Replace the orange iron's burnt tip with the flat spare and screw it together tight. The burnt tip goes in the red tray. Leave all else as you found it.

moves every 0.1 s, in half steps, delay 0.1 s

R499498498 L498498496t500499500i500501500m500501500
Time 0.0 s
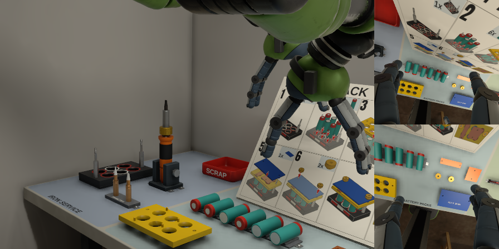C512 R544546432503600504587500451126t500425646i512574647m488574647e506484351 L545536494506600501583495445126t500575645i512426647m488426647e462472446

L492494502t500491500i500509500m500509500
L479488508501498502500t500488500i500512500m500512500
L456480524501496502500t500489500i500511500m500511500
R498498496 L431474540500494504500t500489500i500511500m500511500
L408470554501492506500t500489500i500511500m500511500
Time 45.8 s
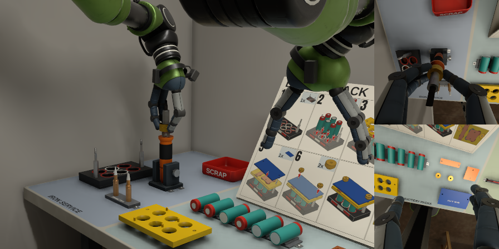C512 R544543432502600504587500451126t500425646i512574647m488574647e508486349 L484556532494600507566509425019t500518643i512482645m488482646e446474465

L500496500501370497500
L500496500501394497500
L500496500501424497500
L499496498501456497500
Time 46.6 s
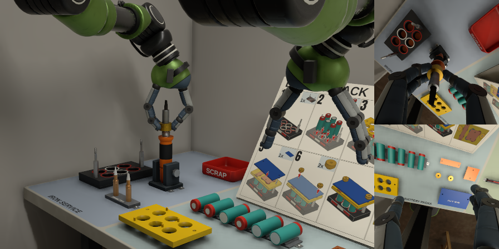C512 R544543432502600504587500451126t500425646i512574647m488574647e508486349 L483555532491600500600509499019t500518643i512483645m488482646e441482453

hold
L499500498t500483493i500514495m500515494
Lt500501500i500501500m500501500
L499500498t500501500i500499500m500499500
L498498496t500502500i500497500m500497500
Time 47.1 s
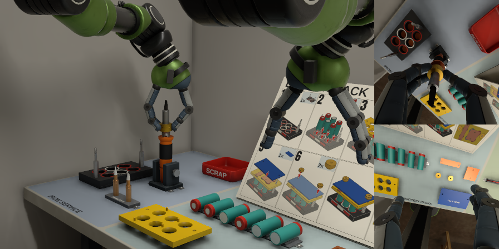C512 R544543432502600504587500451126t500425646i512574647m488574647e508486349 L483556532491600500600509499020t500518644i512482646m488481646e441482453

L501484497m500497500
L501472497
L503460496i500499500
L503460496
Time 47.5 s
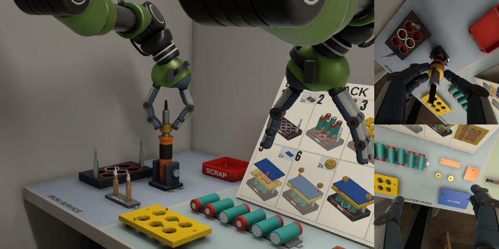C512 R544543432502600504587500451126t500425646i512574647m488574647e508486349 L484555533491600500600509499025t500522644i512480646m488479646e441482452

L503470496t500501500i500498500m500499500
Lt500502501i500497500m500498500
L498494496t500503501
Li500498501
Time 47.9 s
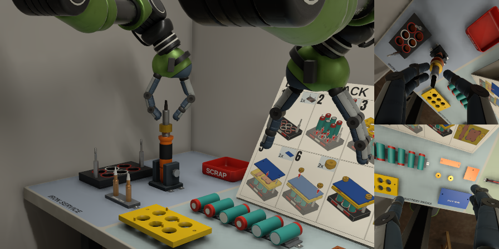C512 R544543432502600504587500451126t500425646i512574647m488574647e508486349 L484549533491600500600509499027t500522644i512479646m488478646e441483452

Lt500502501
Lt500502501i500499501
Lt500497500i500505500m500504500
Lt500496500
Lt500495500i500505500
Lt500496500i500505500m500504500
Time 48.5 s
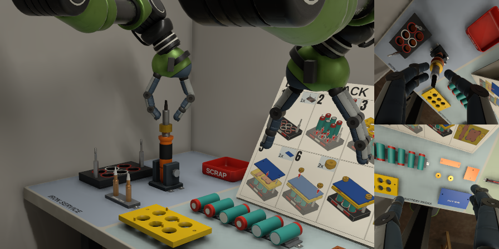C512 R544543432502600504587500451126t500425646i512574647m488574647e508486349 L484549533491600500600509499027t500523645i512479647m488478646e441483452

Lt500496500i500505500m500504500
Lt500496500i500505500
Lt500496500i500505500m500504500
Lt500496500i500505500m500504500
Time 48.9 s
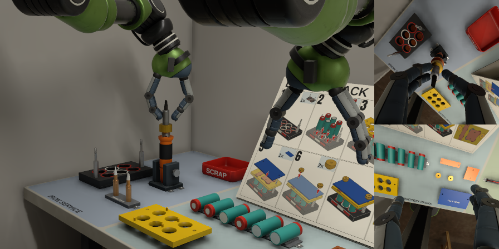C512 R544543432502600504587500451126t500425646i512574647m488574647e508486349 L484549533491600500600509499018t500518645i512484647m488483646e441483452

Lt500496500i500505500
Lt500496500i500505500m500504500
Lt500496500i500505500m500504500
Lt500501500i500506500
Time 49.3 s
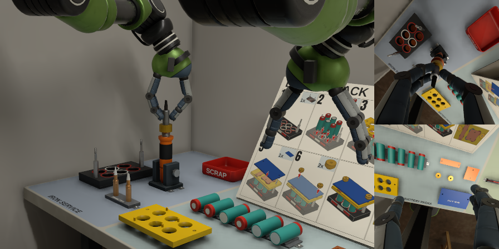C512 R544543432502600504587500451126t500425646i512574647m488574647e508486349 L484549533491600500600509499009t500514645i512489647m488486646e441483452

Lt500501500i500506500m500499500
Lt500495498i500503498m500502499
Lt500490496i500504497m500505498
Lt500492497i500502497m500504498
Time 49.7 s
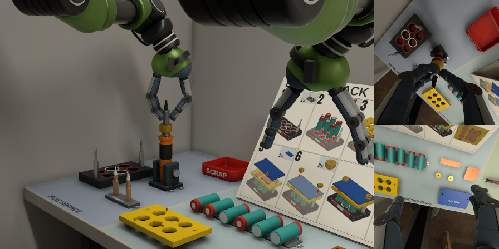C512 R544543432503600504587500451126t500425646i512574647m488574647e508486349 L484549533491600500600509499008t500515646i512492648m488487647e441483452

L500494496i500504498m500505498
L500488496t500494498i500505498m500506498
L498486496
L498486496t500493498
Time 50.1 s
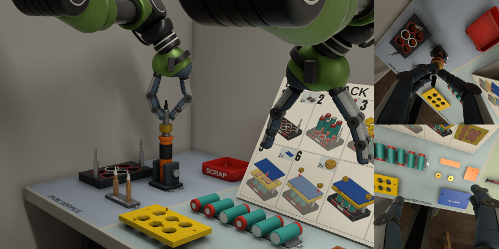C512 R544543432502600504587500451126t500425646i512574647m488574647e508486349 L484549533491600500600509499005t500512645i512492646m488487646e441483452

L498488496
Lt500493497
L501484497i500506498
L501468497t500492497
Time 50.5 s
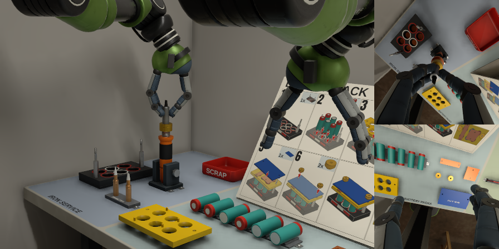C512 R544543432502600504587500451126t500425646i512574647m488574647e508486349 L484547533491600500600509499005t500512645i512492646m488488646e441483452

L498446496m500506498
L498422496i500506497
L498406496m500507497
L501398497t500492496i500506497m500509496
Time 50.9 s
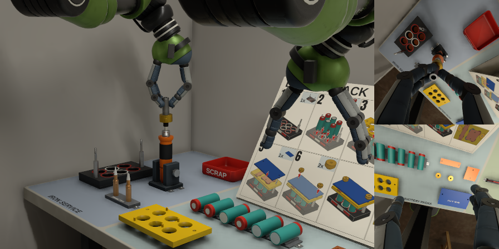C512 R544543432502600504587500451126t500425646i512574647m488574647e508486349 L484540532491600500600509499004t500511645i512492646m488487646e440483451

L503404492
L506420481500502500500t500491496
L514462464500506500500
L520518450500508500500
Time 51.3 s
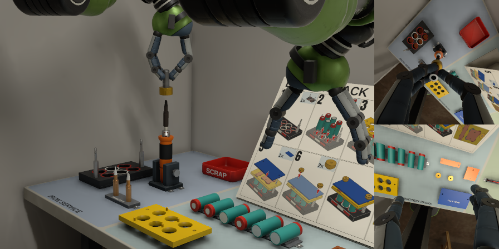C512 R544543432502600504587500451126t500425646i512574647m488574647e508486349 L484524532492600501600509499003t500511644i512493646m488488646e441483452

L525570441498510501500
L526602439500510500500
L525620441500510500500
L524626444500510500500
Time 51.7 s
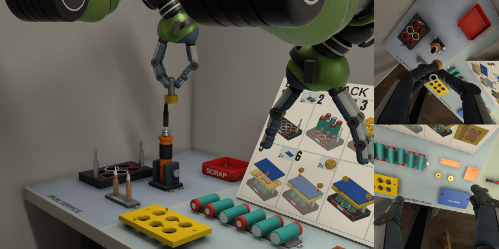C512 R544543432502600504587500451126t500425646i512574647m488574647e508486349 L488529525491600501599509494003t500511644i512493646m488488646e441485446

L521628447500510500500
L521628447500510500500
L519628448502510499500
L518630451502510499500
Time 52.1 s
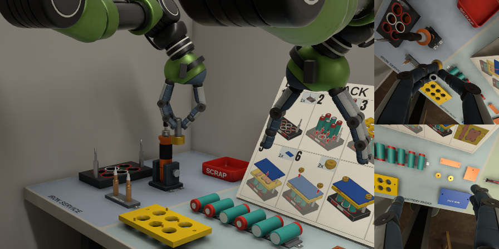C512 R544543432503600504587500451126t500425646i512574647m488574647e508486349 L492554515491600501599509487003t500511644i512493646m488488646e440488440

L517618456502510499500
L514600464501508497500
L508574476
L504552485
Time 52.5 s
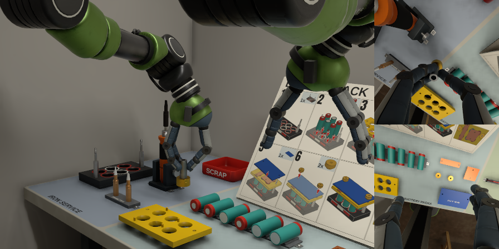C512 R544543432503600504587500451126t500425646i512574647m488574647e508486349 L495574508491600502598509482003t500511644i512493646m488488646e442487439

L501532493500502500500
L501522497
L499514498
hold
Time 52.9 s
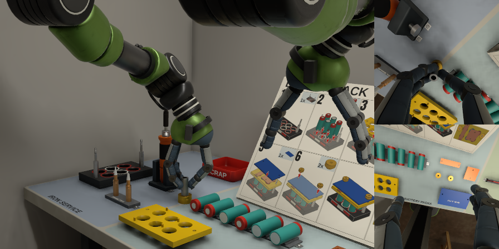C512 R544543432503600504587500451126t500425646i512574647m488574647e508486349 L496582506492600502598509481003t500511644i512493646m488488646e444486442

hold
hold
L499498498t500494498i500504499m500508497
Lt500498499i500501499m500503499
Lt500501500i500499500m500499500
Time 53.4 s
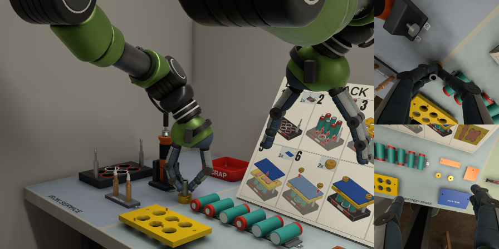C512 R544543432502600504587500451126t500425646i512574647m488574647e508486349 L496583506491600502598509480004t500511644i512493646m488488646e444486442

Lt500502500i500498500m500498500
Lt500503500i500497500m500496500
Lt500504500i500495500m500496500
Lt500507500i500489500m500494500
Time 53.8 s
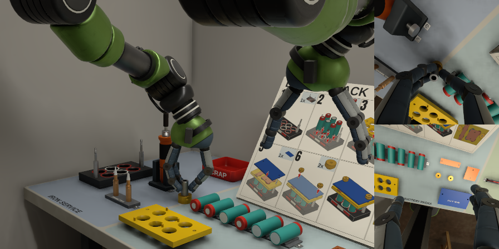C512 R544543432502600504587500451126t500425646i512574647m488574647e508486349 L496583506491600502598509480007t500513645i512492646m488486646e444486443

Lt500505500
Lm500498500
Lt500501501i500497501
Lt500501501
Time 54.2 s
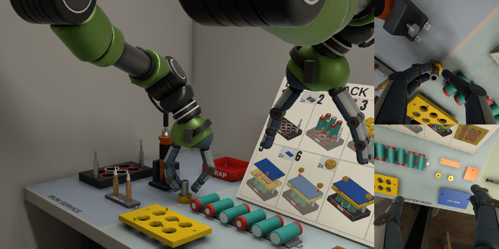C512 R544543432502600504587500451126t500425646i512574647m488574647e508486349 L496583506491600502598509480021t500519645i512482646m488480646e444486443

Lm500501500
L501496497
L500484496
L499466498
L496444500504498498500
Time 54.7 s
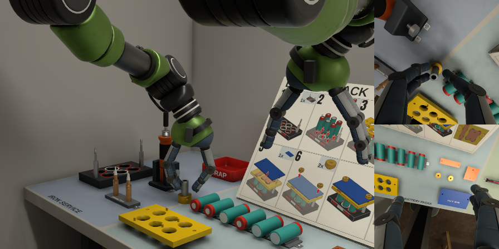C512 R544543432502600504587500451126t500425646i512574647m488574647e508486349 L496582506492600502598509480022t500520646i512481647m488481646e444486442

L493426508507496496500
L486408518512494492500
L480394532517492489500
L475386541522490487500
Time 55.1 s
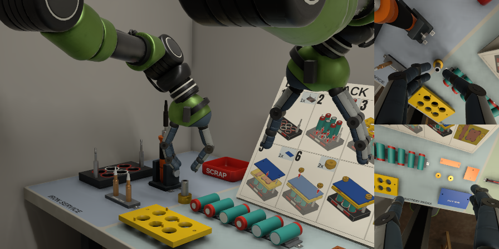C512 R544543432502600504587500451126t500425646i512574647m488574647e508486349 L495570508494600506598507483022t500520646i512481647m488481646e440489437

L473382549524488486500
L472384552524488486500
L471386554524488486500
L469388555524488486500
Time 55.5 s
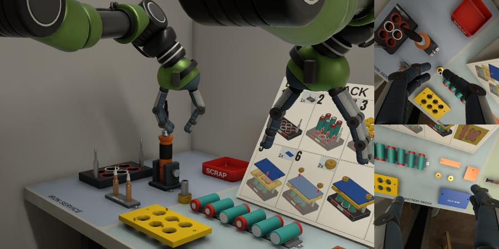C512 R544543432502600504587500451126t500425646i512574647m488574647e508486349 L491550517502598519600500490022t500520646i512481647m488481646e435491430

L468396558524488486500
L468418558521488488500
L473452553518490491500
L479500539514492493500
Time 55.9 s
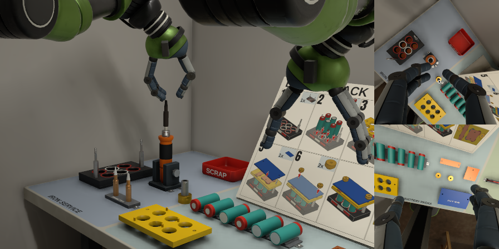C512 R544543432502600504587500451126t500425646i512574647m488574647e508486349 L486534527508594532600493496022t500520646i512481647m488481646e433491429

L488542521513494494500
L495570507
L499576498
L500566496
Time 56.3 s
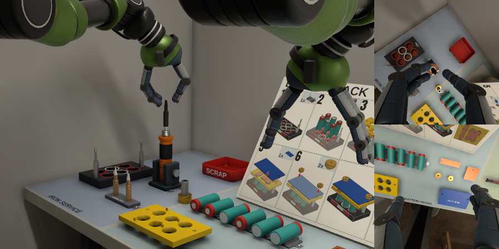C512 R544543432502600504587500451126t500425646i512574647m488574647e508486349 L484541532509592538600490499022t500520646i512481647m488481646e432491429

L500552496
L498532496
L499516498
hold
